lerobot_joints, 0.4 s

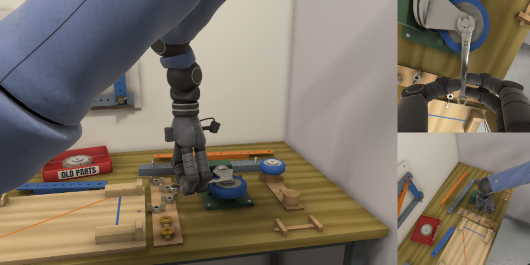R joints 8 133 -25 131 -56 27 -63, 393 -604 63, -10 2 -100, -99 -13 9, 6, tips 0 -16 158, 15 13 160, -15 12 159. Torso joints 466. Base. Camera -316 -415 434, 91 -28 -30, -30 -95 -2
{"j1.pos": 8.0, "j2.pos": 133.0, "j3.pos": -24.5, "j4.pos": 131.1, "j5.pos": -55.7, "j6.pos": 27.0, "j7.pos": -62.5, "grip.pos": 4, "thumb_x.pos": 0.0, "thumb_y.pos": -15.5, "thumb_z.pos": 157.8, "index_x.pos": 15.2, "index_y.pos": 12.6, "index_z.pos": 159.6, "middle_x.pos": -15.2, "middle_y.pos": 12.4, "middle_z.pos": 159.3, "t1.pos": 466.3, "forward.pos": 0.0, "left.pos": 0.0, "turn_left.pos": 0.0}

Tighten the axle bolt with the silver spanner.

{"j1.pos": 7.4, "j2.pos": 132.1, "j3.pos": -23.5, "j4.pos": 130.1, "j5.pos": -56.0, "j6.pos": 27.3, "j7.pos": -57.0, "grip.pos": 0, "thumb_x.pos": 0.0, "thumb_y.pos": -0.4, "thumb_z.pos": 149.6, "index_x.pos": 15.2, "index_y.pos": -2.1, "index_z.pos": 151.0, "middle_x.pos": -15.2, "middle_y.pos": -1.0, "middle_z.pos": 152.1, "t1.pos": 466.3, "forward.pos": 0.0, "left.pos": 0.0, "turn_left.pos": 0.0}
